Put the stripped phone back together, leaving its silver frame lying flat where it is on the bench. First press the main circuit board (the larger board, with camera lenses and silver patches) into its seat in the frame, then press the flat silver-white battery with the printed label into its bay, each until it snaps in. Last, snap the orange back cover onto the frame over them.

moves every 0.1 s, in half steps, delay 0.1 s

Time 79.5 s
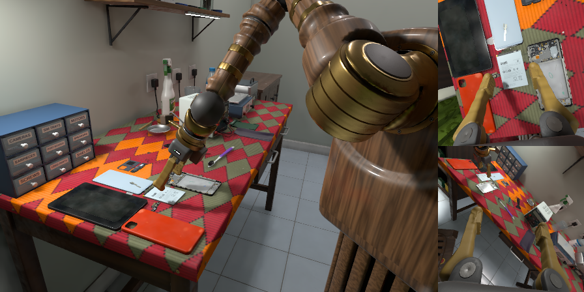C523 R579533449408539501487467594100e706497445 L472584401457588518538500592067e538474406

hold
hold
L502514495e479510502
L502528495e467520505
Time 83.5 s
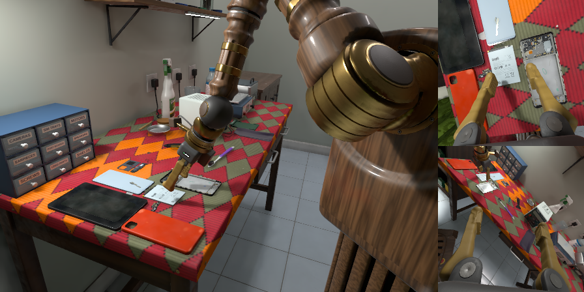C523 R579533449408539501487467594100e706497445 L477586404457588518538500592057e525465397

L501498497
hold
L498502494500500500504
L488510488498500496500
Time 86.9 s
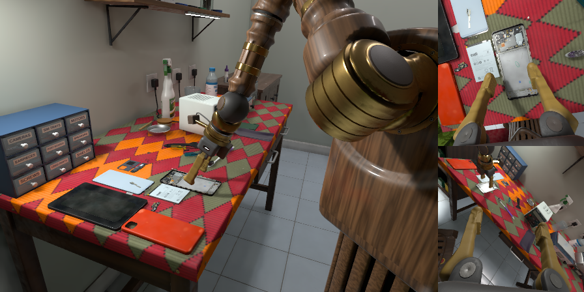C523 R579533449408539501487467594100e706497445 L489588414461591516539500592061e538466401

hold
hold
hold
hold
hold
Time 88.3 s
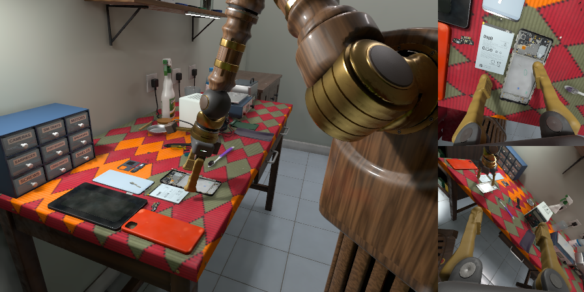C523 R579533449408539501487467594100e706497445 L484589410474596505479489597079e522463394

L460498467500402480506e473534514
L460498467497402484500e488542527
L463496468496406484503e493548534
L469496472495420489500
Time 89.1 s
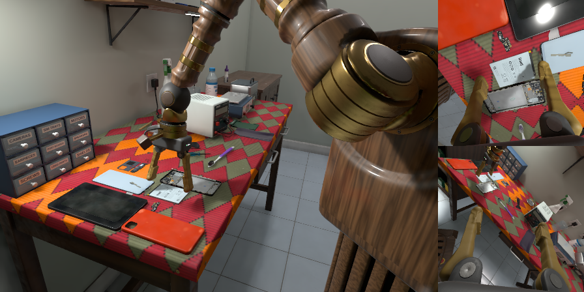C523 R579533449408539501487467594100e706497445 L472589402494599488409499541095e515468395

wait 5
L500498496
hold
hold
L499510494
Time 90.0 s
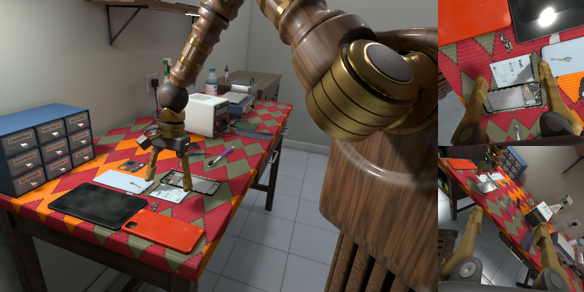C523 R579533449408539501487467594100e706497445 L472589401495599487407500537095e515469396

L499522494
L498532494
L498534494
L500530496
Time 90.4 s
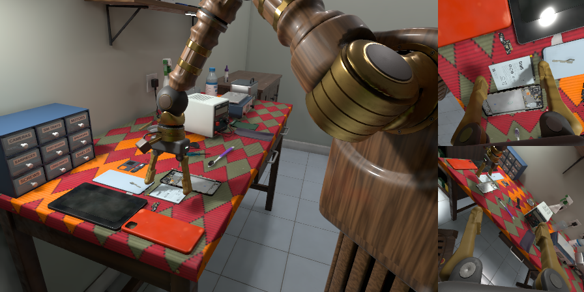C523 R579533449408539501487467594100e706497445 L472591401495599487407500537095e513471396

L500524496
L500516496
hold
L501502497
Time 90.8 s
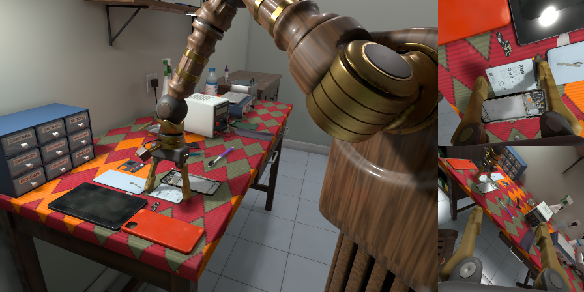C523 R579533449408539501487467594100e706497445 L472596401495599487407500537095e511474397

L501502497502500499490
hold
hold
L501502497500500500492
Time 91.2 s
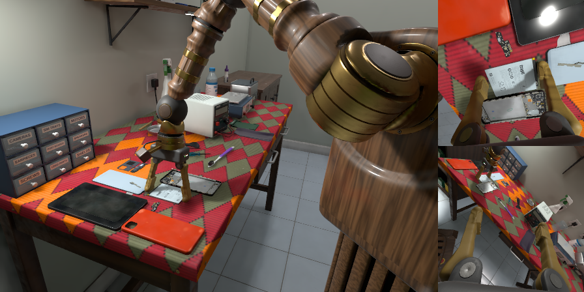C523 R579533449408539501487467594100e706497445 L472596401495599487407500537089e511474396

hold
hold
L500504496500500500504
hold
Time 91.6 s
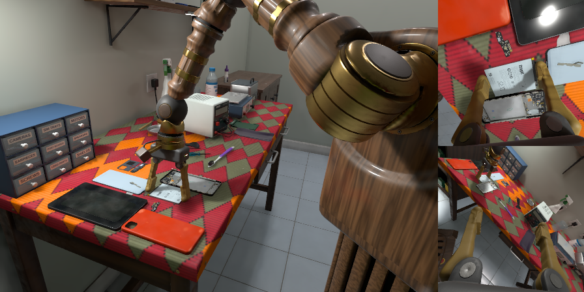C523 R579533449408539501487467594100e706497445 L472596401495599487407500537088e511474396

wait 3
L500494496
L501486497
L504480498
L510474504
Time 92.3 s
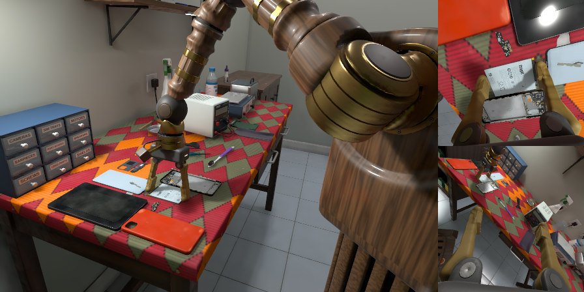C523 R579533449408539501487467594100e706497445 L472596401495599487407500538088e511473396

L523480514
L536488528
L548496536500502500500
L553498543e555528542
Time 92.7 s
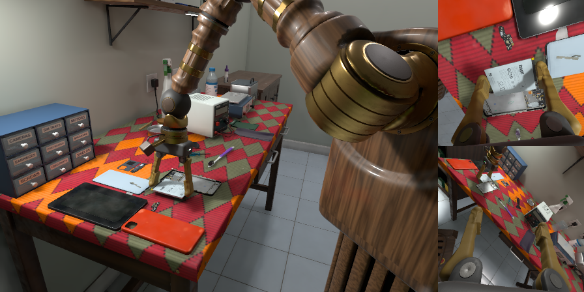C523 R579533449408539501487467594100e706497445 L474593403495599487407500538088e515471397

L556500544e557528541
L555500542e553530538
L548500536502500499500e545528533
L538500527
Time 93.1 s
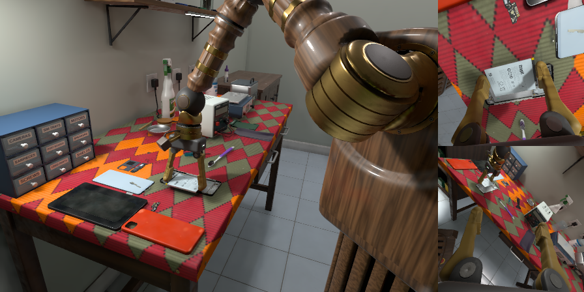C523 R579533449408539501487467594100e706497445 L483593410495599487408500538088e523472401

L524500516
hold
L504498500
hold
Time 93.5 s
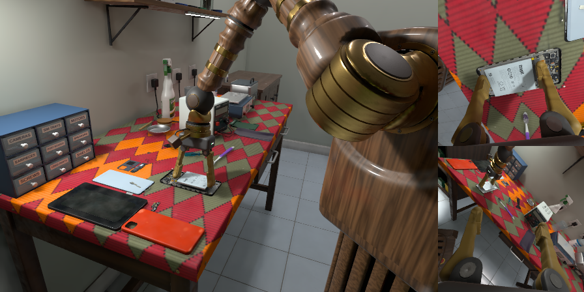C523 R579533449408539501487467594100e706497445 L487593414495599488408500538088e527472403

hold
hold
L500500496491500504500
L501502497483500507500
L501506497483500507500
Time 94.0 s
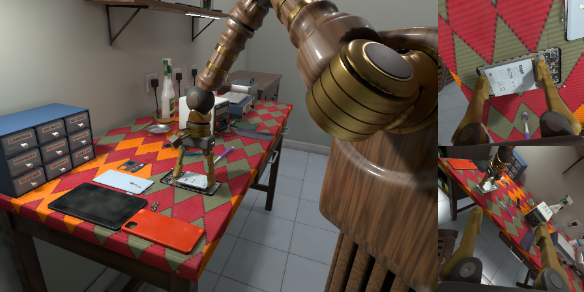C523 R579533449408539501487467594100e706497445 L487593414494599486408500538088e528472403

L502508499489500505510
L500506496494500502506
hold
L501500497
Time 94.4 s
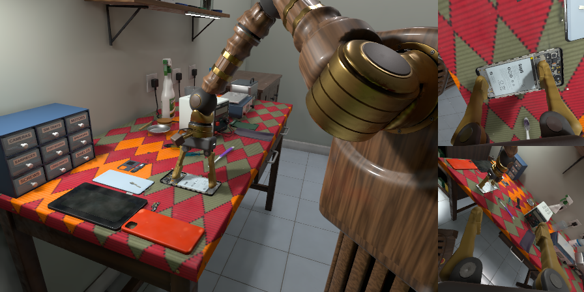C523 R579533449408539501487467594100e706497445 L487594414492597479408500538094e534477407

hold
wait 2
L501492497
L501486497501500502460
L500486496501500502460
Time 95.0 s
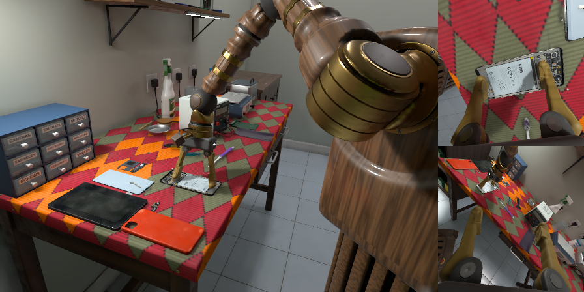C523 R579533449408539501487467594100e706497445 L487594414491597479408500539094e534477407

L502490495500500500460
L501496497500500500469
L501498497
hold
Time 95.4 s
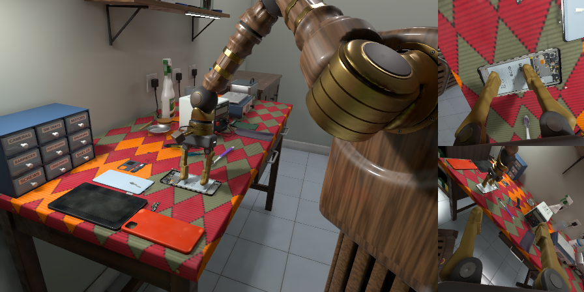C523 R579533449408539501487467594100e706497445 L488593414491597479408500539042e535476407

hold
L501506497
L501512497
L501518497
L501520497
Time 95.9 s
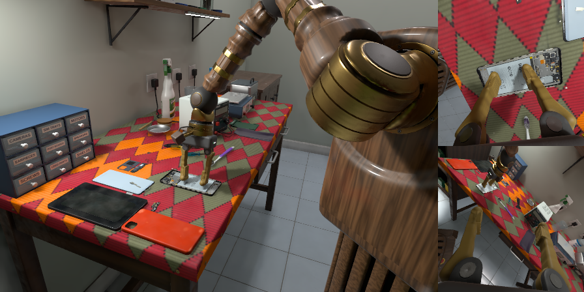C523 R579533449408539501487467594100e706497445 L488593414491597479408500539042e534477407

hold
L501518497
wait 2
L500502496
L499484494500502500503
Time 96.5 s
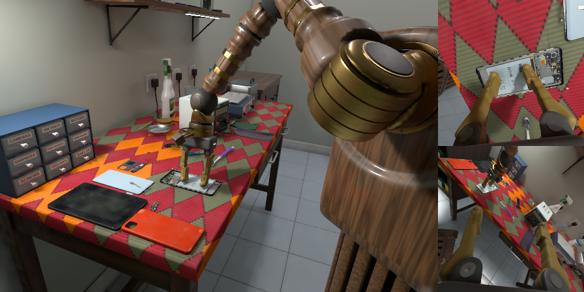C523 R579532449408539501487467593100e706497445 L488594414491597479408500539042e534477407

L497456484502512499500
L491434469504526498508
L483438444506550499500
L476462423508572499508
